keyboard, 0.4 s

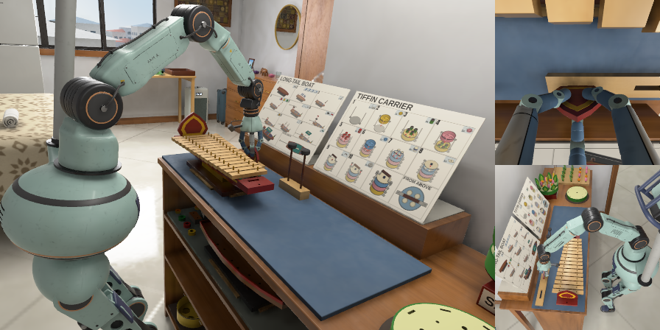R 48 427 1334, 10 99 6, -1 -6 100, 17, tips 0 -21 147, 17 7 147, -9 5 148. Base. Camera 501, 2 34 94, 100 -7 0

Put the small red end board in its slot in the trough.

> r30 s1 e1 x15 thumb 0 2 0 index -2 1 0 middle 1 0 -1
